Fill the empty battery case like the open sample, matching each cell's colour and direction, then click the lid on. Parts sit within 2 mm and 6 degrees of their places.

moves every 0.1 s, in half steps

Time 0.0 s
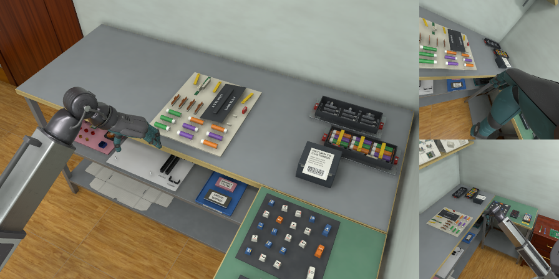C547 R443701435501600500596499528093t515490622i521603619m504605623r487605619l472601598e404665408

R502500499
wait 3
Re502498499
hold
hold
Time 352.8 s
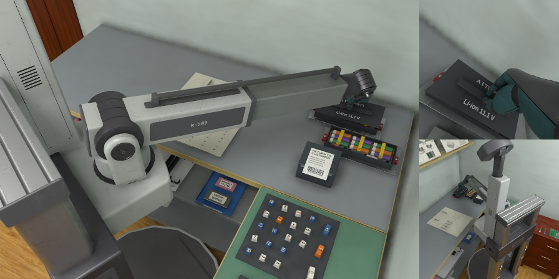C547 R625738512500600502549499587000t516546621i516567622m507533571r492529564l483531557e592685476

R502500504493502505500
R502502504492502503500
R500502503490502505500t504521489
R501500501490502505500
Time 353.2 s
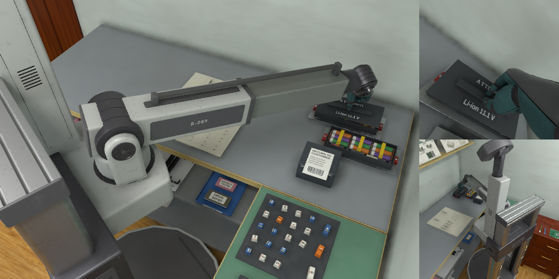C547 R625739512496600495550507586000t515546621i516567622m507533571r492529564l483531557e594684479

R503502503492500503500
R503502503493500505500
R503502503493500505500
R502502504492500503500
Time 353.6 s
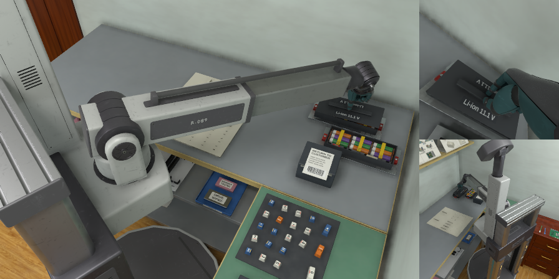C547 R625739513493599490550512586000t515546621i516567623m507533571r492529564l483531557e596683482

R500504503492500503500
R500506503493500505500
R501506501
R501508501
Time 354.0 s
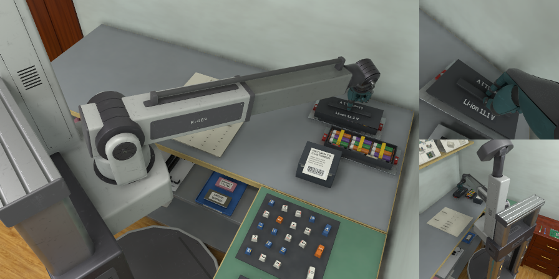C547 R625740513491598485549517585000t516546621i516567623m507533571r492529564l483531557e597683485

R501508501
R501508501
hold
Rt503520490i502481495
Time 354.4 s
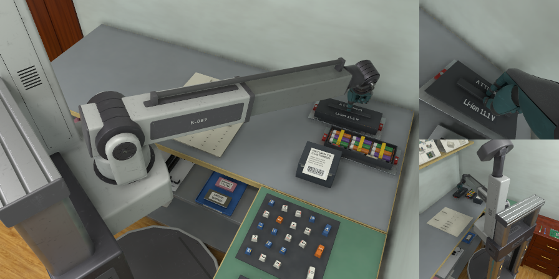C547 R626742513491598485550517585000t515547621i516567623m507533571r492529564l483531557e597685485

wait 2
R501500501501500499500t502516492i502483496m500499500r499500500l500500502
R501498501504498498500t501500498i501492499m500501503r499500503l501499504
R503496500507498495500t500482501i500503500m500501508r499501510l500500509
R501498499508498494500t500476501i499508501m500502513r500501508l499502512
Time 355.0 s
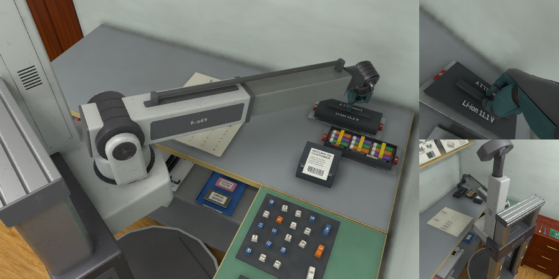C547 R626741514492599488549515586000t516542621i516566623m507534575r492529569l483530561e597685484

R501498499510498492500t500477501i499510500
R501500499511498494500t500488500i499505500m500502506r500501503
R501500499511498494500t500496500m500501503r499501503
R501500499511498494500
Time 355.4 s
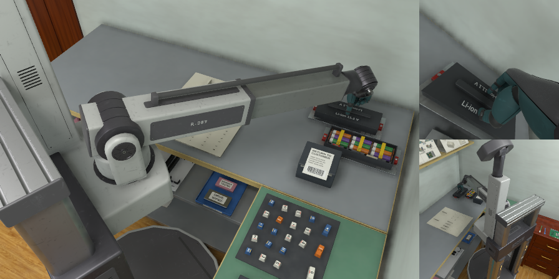C547 R626741514497600495548506587019t515521622i515574623m507536585r492531576l482532569e595686480

R501500499511498494500l501500501
R500500500511498494500
R500500500510498492500
R501500499508498494500l500500501
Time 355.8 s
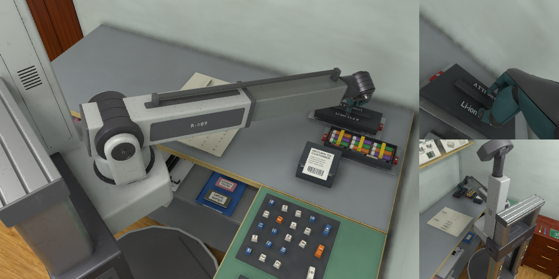C547 R626741514503600503547496588020t515520622i515574623m507536586r491531578l482532570e593688477

R501498499
R500500500503500500500
R499504501
R500508500
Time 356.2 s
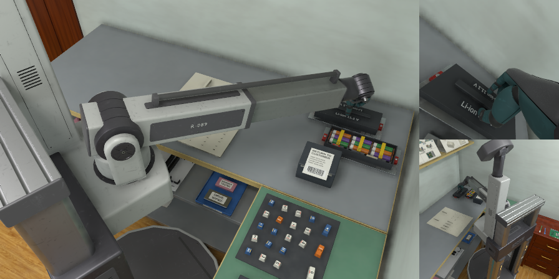C547 R626742514503600505547494588020t515520622i515574623m507536586r491531578l481532570e592689476

R500508500
R500508500
R501506501
hold
hold
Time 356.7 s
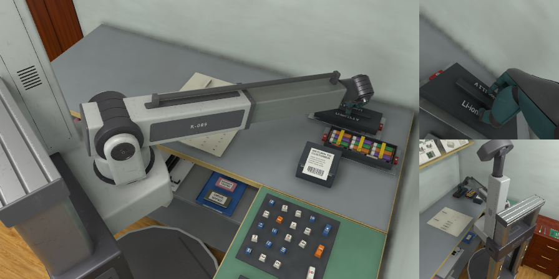C547 R627743514503600505547494588020t515520622i515574623m507536586r491531578l481532570e593690476

Rt499501500
Rt500502500i500499500
R500504500t500505500i500496500
R501506501t500505500
Rt500505500i500496500
Rt500506500i500496500
